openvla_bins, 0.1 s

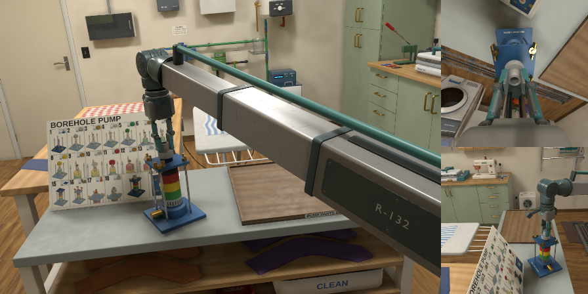R -157 -5 1066, 8 93 35, 84 -25 48, 21. Camera 581, -8 -93 -35

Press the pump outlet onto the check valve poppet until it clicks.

128 128 128 128 128 128 43
